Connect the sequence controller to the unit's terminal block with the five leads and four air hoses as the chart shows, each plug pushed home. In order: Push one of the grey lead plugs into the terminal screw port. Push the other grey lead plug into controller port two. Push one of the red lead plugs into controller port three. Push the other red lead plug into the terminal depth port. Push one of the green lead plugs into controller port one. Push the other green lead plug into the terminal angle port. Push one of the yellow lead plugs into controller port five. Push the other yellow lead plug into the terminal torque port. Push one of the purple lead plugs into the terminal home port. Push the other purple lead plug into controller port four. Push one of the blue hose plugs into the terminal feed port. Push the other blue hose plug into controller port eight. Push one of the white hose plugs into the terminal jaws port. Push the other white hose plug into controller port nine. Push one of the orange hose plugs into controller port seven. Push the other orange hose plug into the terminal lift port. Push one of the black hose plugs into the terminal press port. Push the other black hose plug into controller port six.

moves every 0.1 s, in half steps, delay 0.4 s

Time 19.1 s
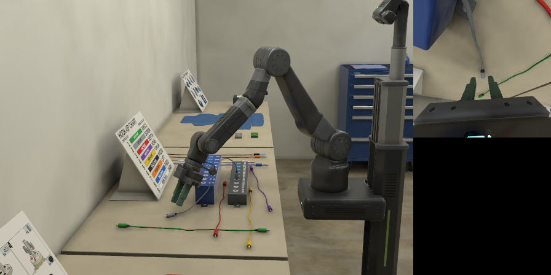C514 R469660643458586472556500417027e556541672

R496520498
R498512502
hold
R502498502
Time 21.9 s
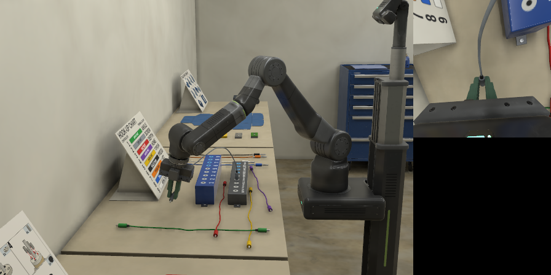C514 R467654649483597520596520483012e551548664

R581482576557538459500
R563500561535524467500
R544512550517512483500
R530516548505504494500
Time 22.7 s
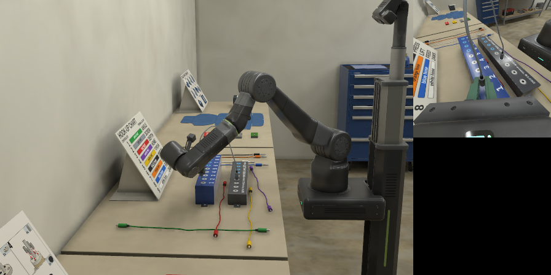C514 R492643679536551578591501458012e542560659

hold
hold
hold
hold
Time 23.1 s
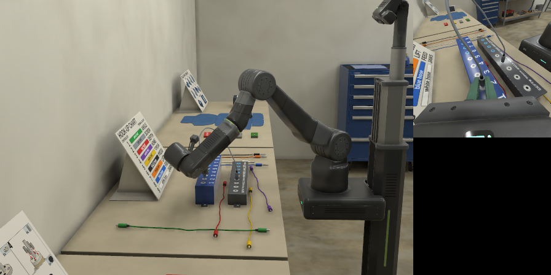C514 R495645685537550578591500458012e542559661

hold
hold
hold
R502504502
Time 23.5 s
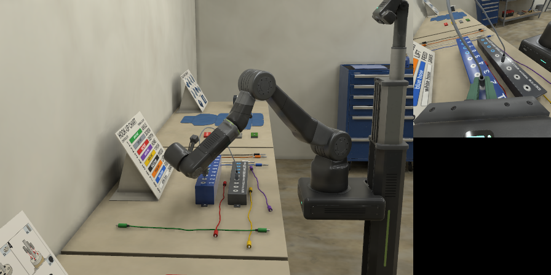C514 R495645685537550578591500458012e542559661

R502512502
R502522502
R502526502
R502522502
hold
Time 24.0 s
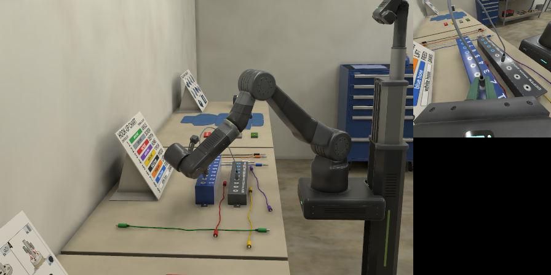C514 R495646685537550578591500458012e542559661

R502504502
R502496502
R502494502
hold
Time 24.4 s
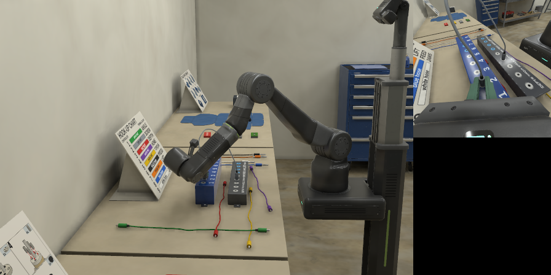C514 R495648685537549579591500458012e540561660

hold
R502494502502500500515
R502494502502500500508
hold
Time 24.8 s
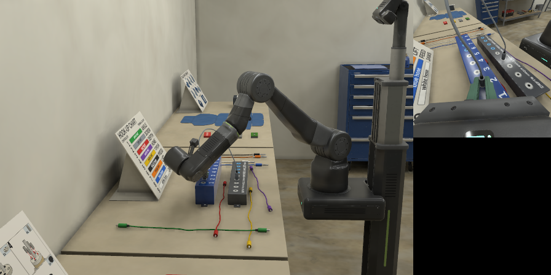C514 R495648685537550578591500458012e541561660

hold
hold
hold
R497494492
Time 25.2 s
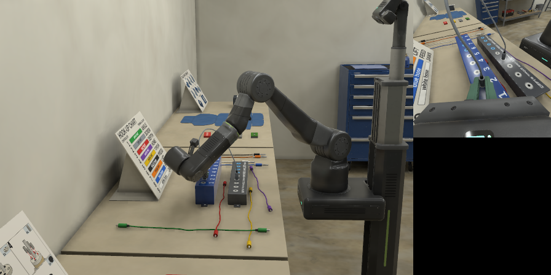C514 R495648685537550578591500458012e541560660

R490480477
R485464465
R483446461
R488438457490498499500
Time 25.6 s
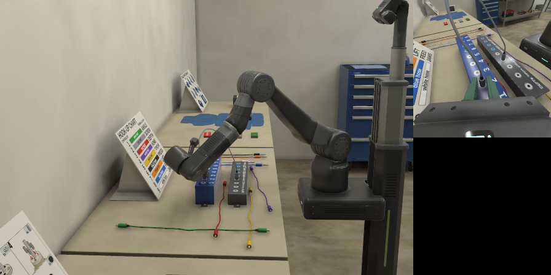C514 R495647685537550578591500458020e541560660

R500438452474496496500
R513456443451490494508
R522484432431482494500
R528508423419476493500
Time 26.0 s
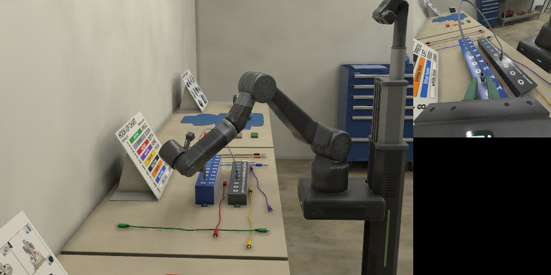C514 R491639677537551578591500458020e542561658

R525518420415474495500
R521526414414476499500
R521536410412480503500
R522548404410488509500
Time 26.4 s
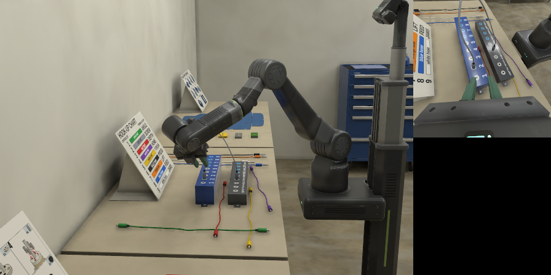C514 R494632663533576556594481471028e551550660

R524556400411498515500
R522556398413510519500
R520550398415524519500
R516542406425532518500
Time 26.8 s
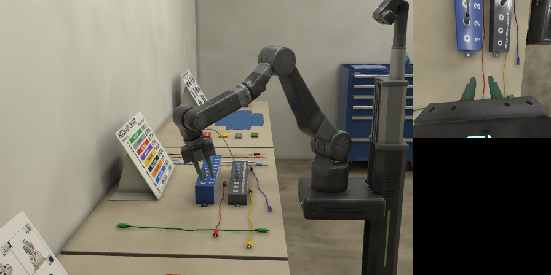C514 R498639644527596506596473503028e559540667

R513540419437532519500
R511540437455526516500
R506538457471518510500
R506530475485510507500
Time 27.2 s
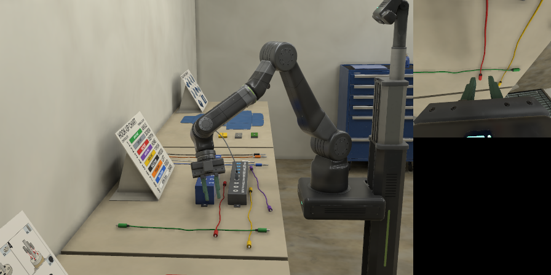C514 R503650622512584447599490506028e562536673

R503516492
R504504500498500500500
hold
hold
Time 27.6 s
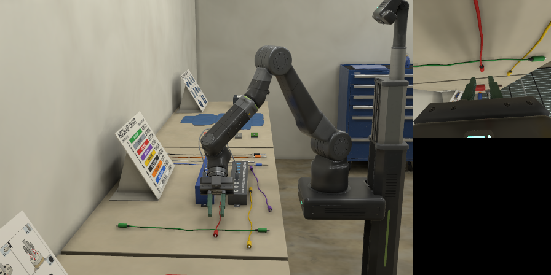C514 R504658609494566425600499491028e557540672

hold
R501510484498498500500
R499524468
R499530464500498500500
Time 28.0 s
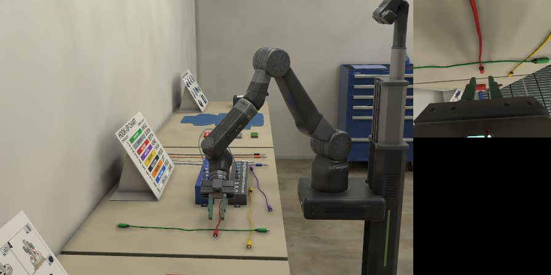C514 R504660609493564424600500491028e555541671

R500526472500498500500
R501524484
R500522494
R502512500
hold
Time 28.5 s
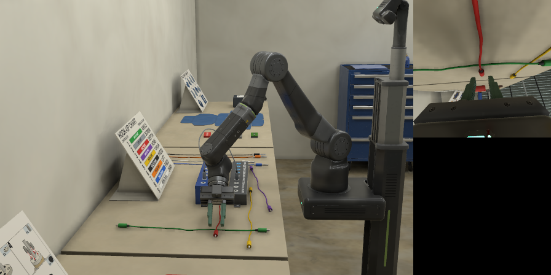C514 R504664603494564423600500492028e553545667

R502498502
R502498502500498500472
hold
hold
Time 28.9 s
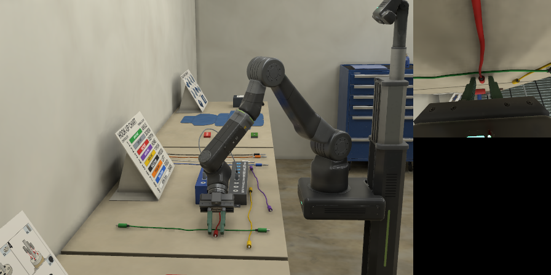C514 R504669601494564423600500492028e550549665

hold
hold
hold
hold
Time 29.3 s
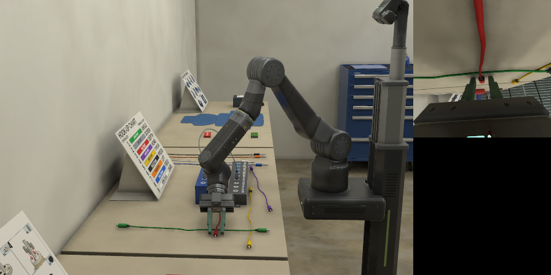C514 R504669601495564423600500493028e550549665

hold
R502474500500500502500
R502446496500498504500
R506416481499494510500
R509400465497490512500
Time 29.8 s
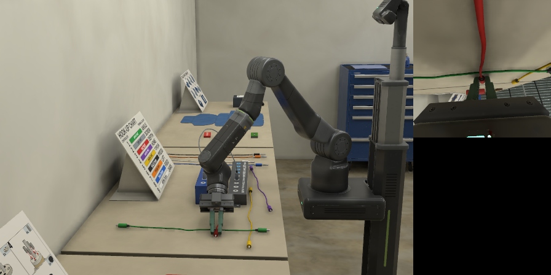C514 R504669601495564423600500493013e550549665

R506388455497490514500
R502382454495492514500
R494376456493496517500
R489374461494498519500
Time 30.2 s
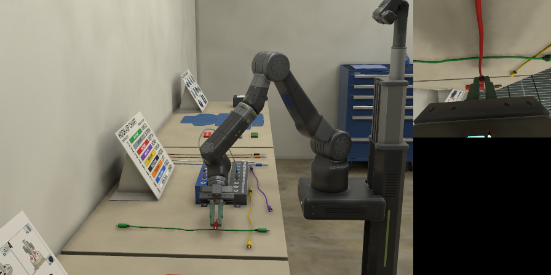C514 R504659599494564423600503495013e556543666

R479374470494498521500
R468374477492496523500
R455376488492496527500
R444380499495498533500
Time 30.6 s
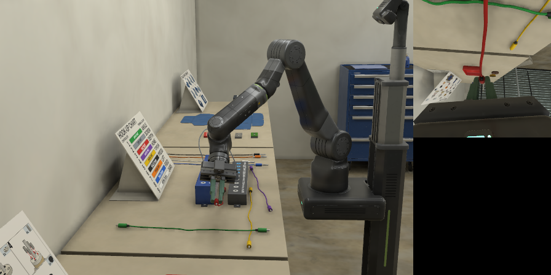C514 R504634589492561421599514500013e569533669

R431388512497498536500
R421396521499498540500
R410406530502498544500
R405414536504498546500
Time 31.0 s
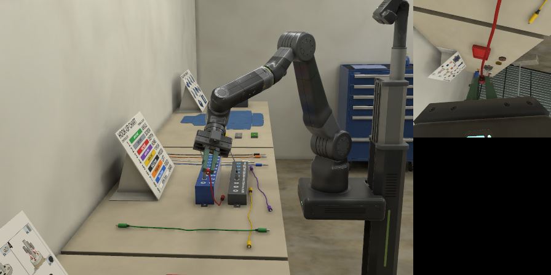C514 R499611584485556418596528502013e577528673

R397426545508498549500
R392436549512498553500
R390446551517496555500
R388456555521496556500
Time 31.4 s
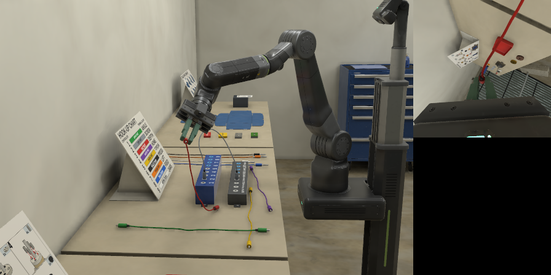C514 R481586587471548417582556504013e578527676

R385464560527496558500
R385472562531494562500
R387482562539492563500
R389490565547490564500
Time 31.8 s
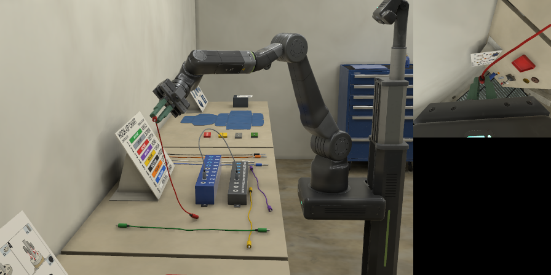C514 R458572597456542420556582512012e570530677

R395500567556488566500
R405510568560484565500
R423520567565478559500
R443530567569474554500
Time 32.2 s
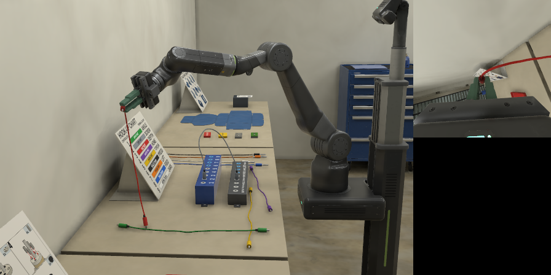C514 R432567609443537427515592535012e557538677

R467538565570466548500
R490546567572460542500
R516554571571452534500
R538562575568446524500
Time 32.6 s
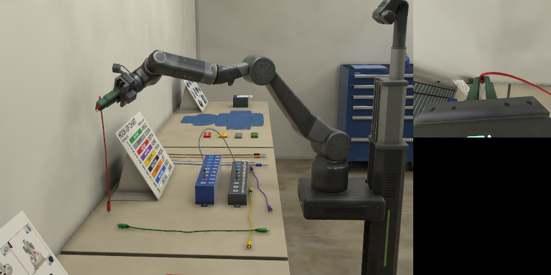C514 R412569623434539435470565570012e543550678

R561566579561438515500
R579570580553434508500
R591570581542434501500
R597568578534436495500
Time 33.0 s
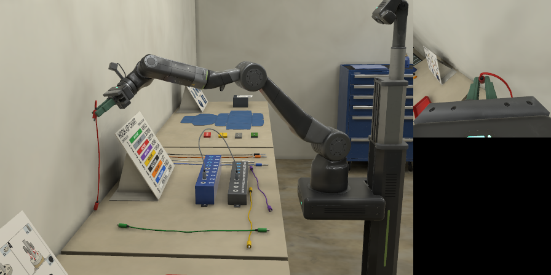C514 R408579637438551440435510575012e538554682

R599566576525438490500
R600566574519442486500
R600564574513446485500
R600562574509450485500
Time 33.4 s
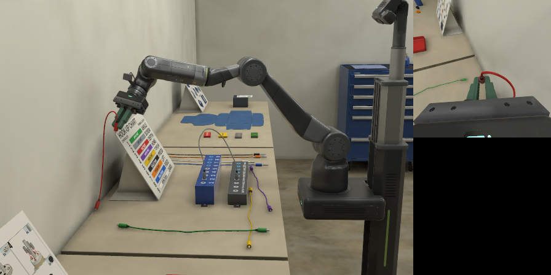C514 R423594654462570440409481536012e540550690

R598562574507454485500
R598562574503458486500
R598564572501462486500
R596566570499466488500
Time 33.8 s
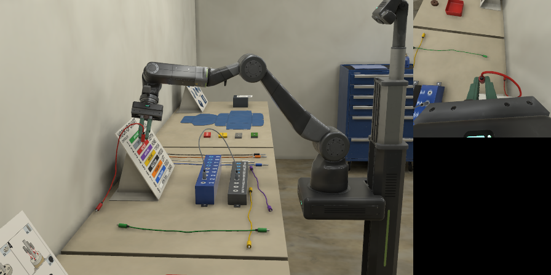C514 R443608670493581441401485492012e541548697

R596568568499468488500
R594568564497470488500
R589568553495472490500
R581566537496476494500
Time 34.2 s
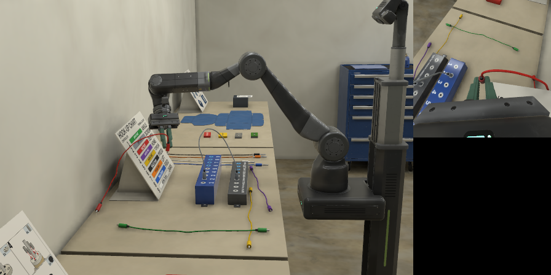C514 R463622686518581445408495462012e542547703

R565550509498484496500
R547532482500492500500
R534518469500496500500
R527512468
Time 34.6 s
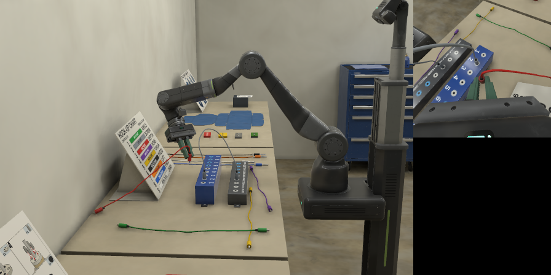C514 R483636699536578448418500443012e542547708

R516506481
hold
hold
R502498500
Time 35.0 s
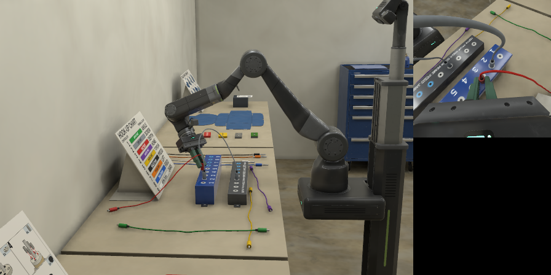C514 R493645698541576450423500436012e544546707

hold
hold
R502500498
hold
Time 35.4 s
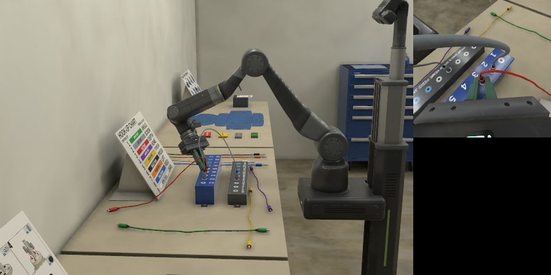C514 R495646695541576450423500436012e544545706

R502498498
hold
hold
hold
R502506500
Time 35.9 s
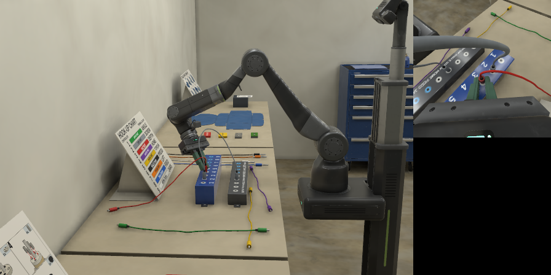C514 R495646695541576450423500436012e544545706

R502514500502500502500
R502522502
R500526500
R500524500
R500512500
R502504500
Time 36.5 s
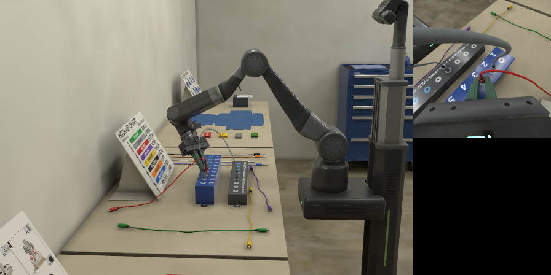C514 R496647695541577451423500436012e544545706

R502498500
R502496500
hold
hold
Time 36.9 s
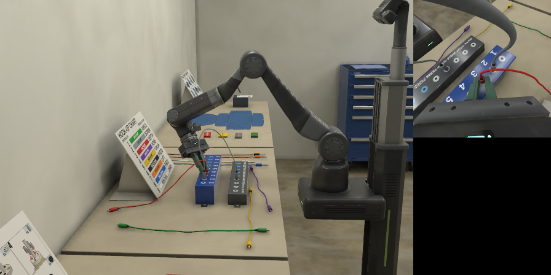C514 R495649695541576450423500436012e542546706

R502496500500500500514
R502496500500500500508
hold
hold
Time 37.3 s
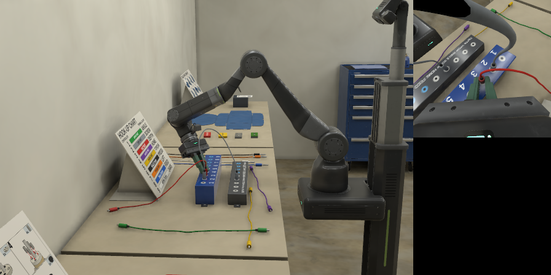C514 R495649695541577451423500436012e543546706

R500498502
hold
R497492508
R486480519
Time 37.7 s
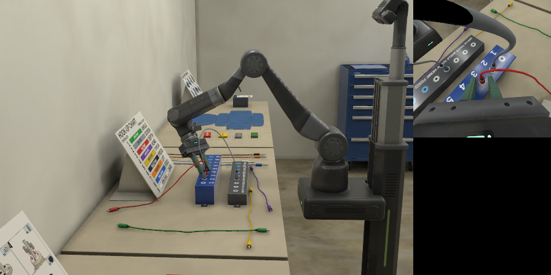C514 R495648695541577451423500436026e543545706

R476462530
R473446534
R475440532506508496500
R480442524515522489500
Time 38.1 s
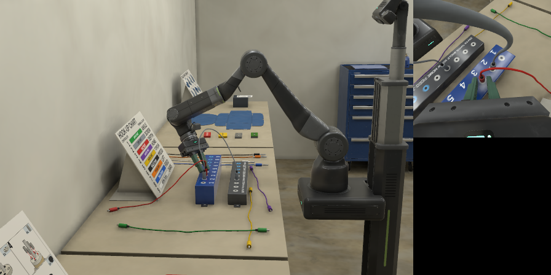C514 R494647696541577451423500436020e543546706

R485454513527540482508
R488474505536556475500
R490488499540568471500
R488494495542572470500
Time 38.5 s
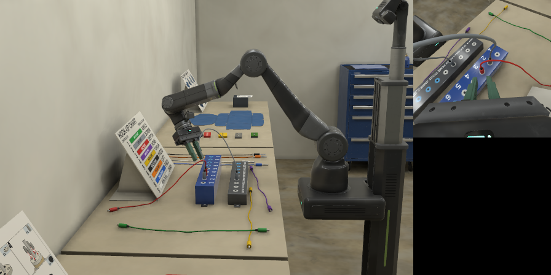C514 R489636703540578452420504440020e544545709

R490494495542574472500
R492496497540576473500
R492496497538576475500
R490496497536576477500
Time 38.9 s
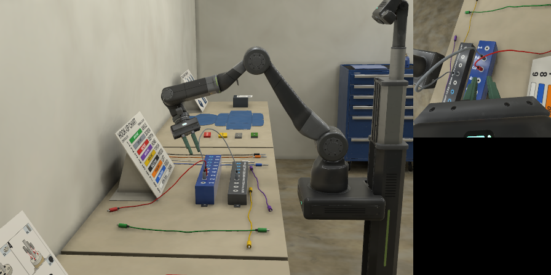C514 R486632704536582456407528475021e546543708

R490494495536578477500
R490494497534580479500
R490494497533580481500
R490494497531582483500
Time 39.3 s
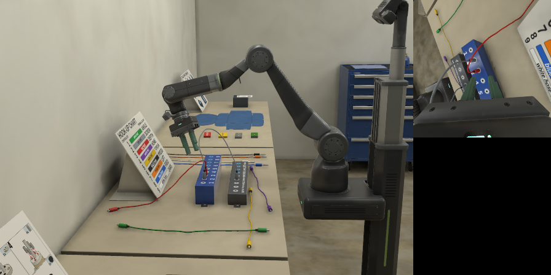C514 R483631703530588463422545543028e549541706

R490496497531582483500
R490496497529584486500
R490494495527584488500
R490492495525584490500
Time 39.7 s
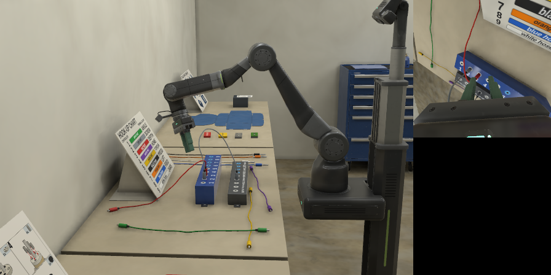C514 R481630702524592470468536588028e551539703

R488494495525584492500
R488492495524582494500
R488490495518572497500
R487490493512554499500
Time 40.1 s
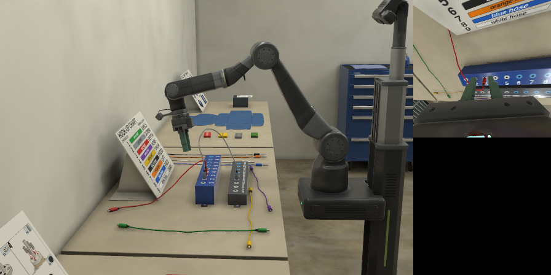C514 R478629701517596477529517594028e553538701

R492494495508534499500
R496496496504516500500
R500498500
hold
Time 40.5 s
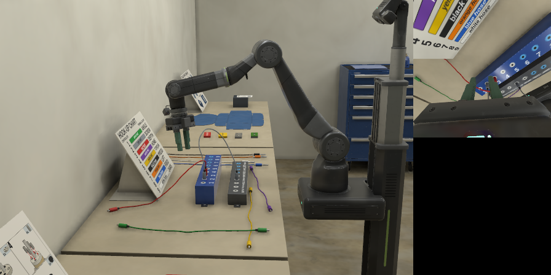C514 R475627700511598484576502566028e555536699

hold
hold
B500501500
B500508500
B501522500
